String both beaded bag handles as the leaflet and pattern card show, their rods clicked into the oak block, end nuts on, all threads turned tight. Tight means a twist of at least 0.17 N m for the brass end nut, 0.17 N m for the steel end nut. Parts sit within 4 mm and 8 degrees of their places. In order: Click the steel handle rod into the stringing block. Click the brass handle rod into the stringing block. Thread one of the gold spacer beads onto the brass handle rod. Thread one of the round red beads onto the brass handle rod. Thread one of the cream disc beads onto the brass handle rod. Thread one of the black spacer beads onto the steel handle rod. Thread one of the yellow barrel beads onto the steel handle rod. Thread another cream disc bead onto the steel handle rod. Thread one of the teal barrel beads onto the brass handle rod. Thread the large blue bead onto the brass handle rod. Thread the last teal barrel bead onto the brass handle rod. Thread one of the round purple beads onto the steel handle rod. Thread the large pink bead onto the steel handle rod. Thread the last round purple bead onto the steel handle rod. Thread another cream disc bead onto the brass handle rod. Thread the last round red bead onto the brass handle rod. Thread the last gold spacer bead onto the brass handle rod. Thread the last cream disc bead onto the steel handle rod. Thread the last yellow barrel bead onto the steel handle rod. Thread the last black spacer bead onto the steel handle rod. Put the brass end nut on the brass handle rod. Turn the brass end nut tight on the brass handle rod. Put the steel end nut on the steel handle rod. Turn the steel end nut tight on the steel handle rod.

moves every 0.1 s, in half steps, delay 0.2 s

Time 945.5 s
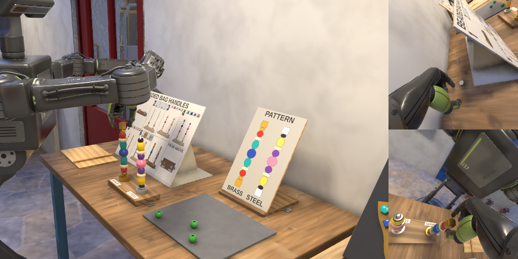C516 R441582548500600500404500472020t515522625i516571626m506544574r490540566l478539559e459541485 L453604671495600493416500554020t515477624i515428625m506457574r490460567l478461560e368549661

Ri500495500
Rt500505500i500494500
Rt500505500i500494500
Rt500502500i500494500
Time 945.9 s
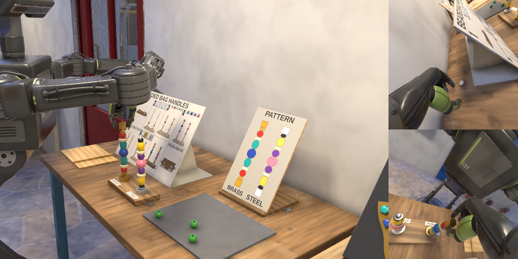C516 R441582548500600499404500472012t515527625i516565626m506544574r490540566l478539559e459541485 L453605671495600493416500554020t515477624i515428625m506457574r490460567l478461560e368549661

Rt499499500i500494500
Rt500505498i501495498
Rt500511497i501491497m500500497r500500498l501500498
Rt501517495i502487495r500500497
Ri502486495m500500497r500500497l501501497
